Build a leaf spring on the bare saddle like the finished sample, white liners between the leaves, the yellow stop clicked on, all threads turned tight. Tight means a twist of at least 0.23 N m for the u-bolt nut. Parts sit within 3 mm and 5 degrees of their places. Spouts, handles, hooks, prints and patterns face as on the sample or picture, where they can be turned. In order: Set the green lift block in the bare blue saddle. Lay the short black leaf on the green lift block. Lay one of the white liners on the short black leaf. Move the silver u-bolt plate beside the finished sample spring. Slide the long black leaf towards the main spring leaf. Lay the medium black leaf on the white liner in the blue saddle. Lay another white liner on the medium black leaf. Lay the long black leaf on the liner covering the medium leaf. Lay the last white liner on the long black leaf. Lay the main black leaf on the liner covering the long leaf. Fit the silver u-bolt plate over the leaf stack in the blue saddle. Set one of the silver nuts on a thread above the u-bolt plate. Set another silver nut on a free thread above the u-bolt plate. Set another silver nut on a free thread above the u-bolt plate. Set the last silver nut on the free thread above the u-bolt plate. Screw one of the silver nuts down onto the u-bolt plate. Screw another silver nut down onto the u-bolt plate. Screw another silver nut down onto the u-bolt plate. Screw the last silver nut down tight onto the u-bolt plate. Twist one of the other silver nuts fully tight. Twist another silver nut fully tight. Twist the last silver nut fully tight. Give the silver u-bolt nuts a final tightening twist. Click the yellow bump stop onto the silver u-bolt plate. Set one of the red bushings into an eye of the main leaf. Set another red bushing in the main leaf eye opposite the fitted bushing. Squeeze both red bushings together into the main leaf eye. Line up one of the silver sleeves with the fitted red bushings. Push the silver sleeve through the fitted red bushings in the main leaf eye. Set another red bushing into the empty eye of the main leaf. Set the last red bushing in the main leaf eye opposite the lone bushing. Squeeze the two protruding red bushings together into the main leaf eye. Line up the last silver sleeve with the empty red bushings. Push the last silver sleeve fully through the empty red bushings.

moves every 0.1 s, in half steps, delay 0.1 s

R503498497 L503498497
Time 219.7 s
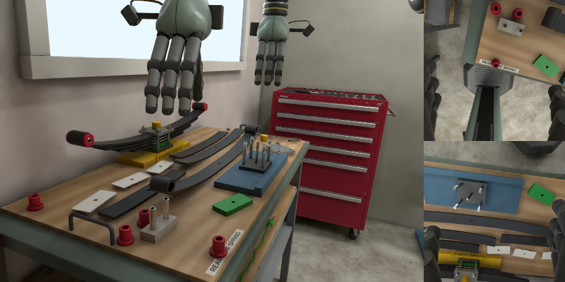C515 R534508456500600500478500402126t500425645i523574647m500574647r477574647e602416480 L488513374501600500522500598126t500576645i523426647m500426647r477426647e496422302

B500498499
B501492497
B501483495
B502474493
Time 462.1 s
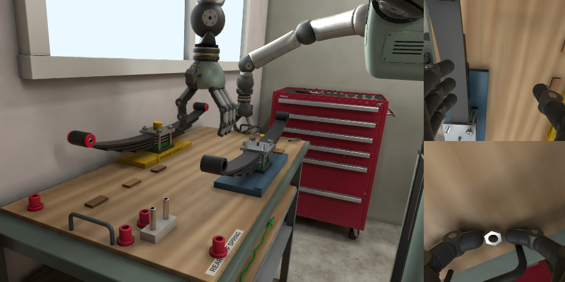C515 R535580603500600500435500576019t500480628i523603629m500518630r477603629e597467597 L494536434501600500409501541093t500556645i523446647m500446647r477446647e517440369

Rt500503501m500496501
Rm500496501
Rt500503501m500496501
Rt500499500m500499500
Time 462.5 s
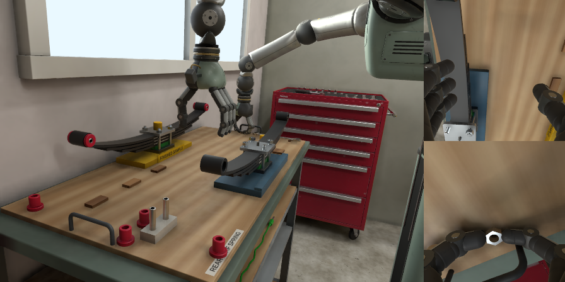C515 R535580603500600500435500576014t500482629i523603629m500515630r477603629e597467597 L494536434501600500409501541093t500556645i523446647m500446647r477446647e517440369

Rt500501499i500496503m500497498r500497502
Ri500494505m500496498r500494505
Rt500502499i500494505m500495498r500494505
Ri500494505m500496499r500494505
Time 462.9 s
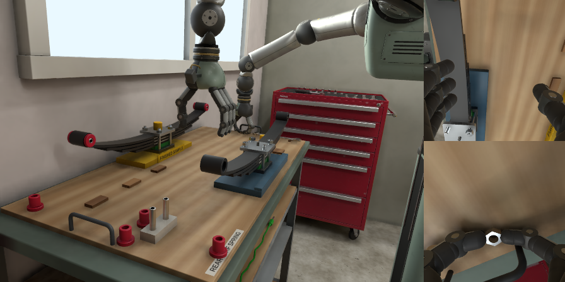C515 R535580603500600500435500576013t500482628i523601631m500513629r477598633e597467597 L494536434501600500409501541093t500556645i523446647m500446647r477446647e517440369

Ri500494505r500494505
Ri500494505r500493505
Rt500503500i500494505r500493504
R504502498
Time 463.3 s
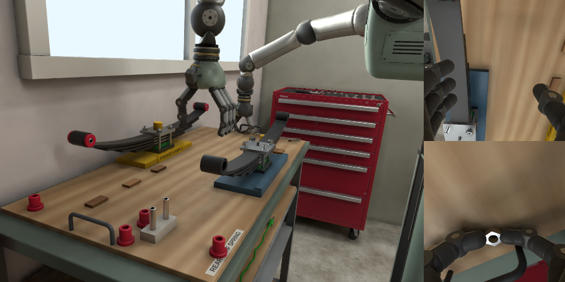C515 R535580603499600501435499576013t500482628i523600631m500513629r477590639e597467597 L494536434501600500409501541093t500556645i523446647m500446647r477446647e517440369

R504498498m500496499r500495503
R504488498i500494505r500494503
R504472500
R504452498t500503499i500494505m500495498
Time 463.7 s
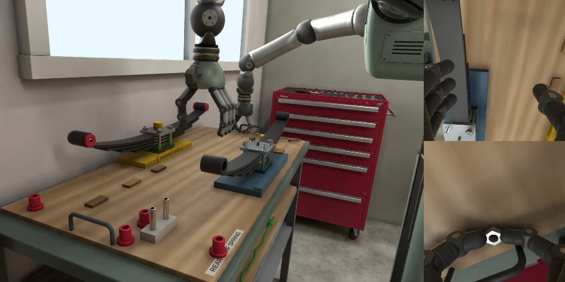C515 R535578603500600500435500576013t500483629i523595635m500513630r477583642e598465597 L494536435501600500409501541093t500556645i523446647m500446647r477446647e517440369

R502432495500496500500
R503432481500484500500
R502452462500466500500e499466503
R501470445500450500500
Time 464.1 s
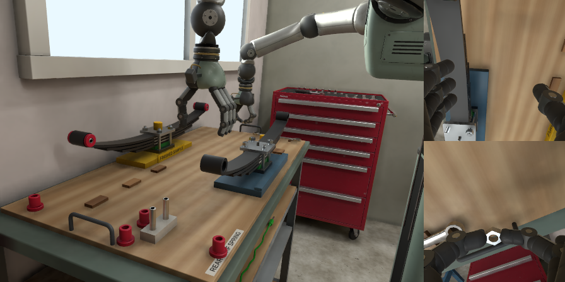C515 R535565599499600500425499566013t500483629i523592638m500513630r477582643e601458599 L494536434501600500409501541093t500556645i523446647m500446647r477446647e517440369

R501482434499440498500
R502488431499438498500
R502488431498436501500
R504488430498436501500e479482488
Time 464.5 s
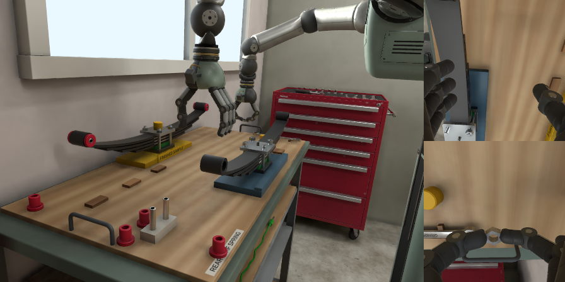C515 R535562584499600500403499524013t500483629i523592638m500513630r477582643e599454598 L494536434501600500409501541093t500556645i523446647m500446647r477446647e517440369

R504488430500436500500e473480484
R504488430499436498500e469482481
R501488429497436499500
R501490429498436501500
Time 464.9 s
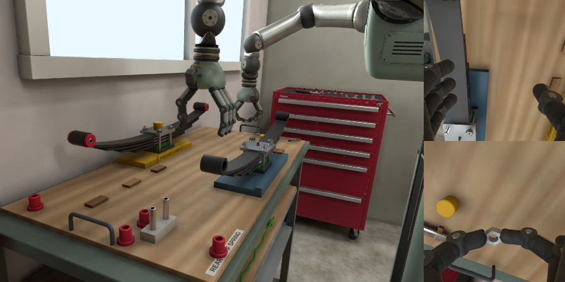C515 R535560568500600500403500475013t500483629i523592638m500513630r477582643e594450595 L494536434501600500409501541093t500556645i523446647m500446647r477446647e517440369

R502490431500436500500
R504488432500436500500
R504488430498436501500e466482474
R504488430497436499500e461478467
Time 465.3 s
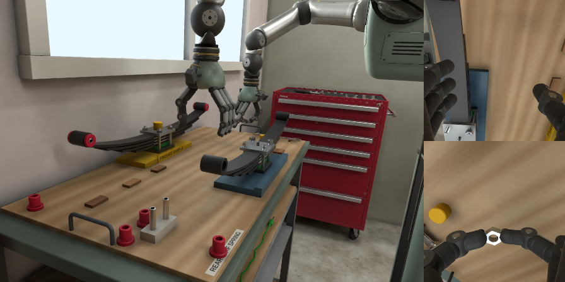C515 R535557553500600499427499432013t500483629i523592638m500513630r477582643e587447590 L494536434501600500409501541093t500556645i523446647m500446647r477446647e517440369

R503488433500436500500
R504490432500436500500
R504488430500434500500
R502488431498436501500
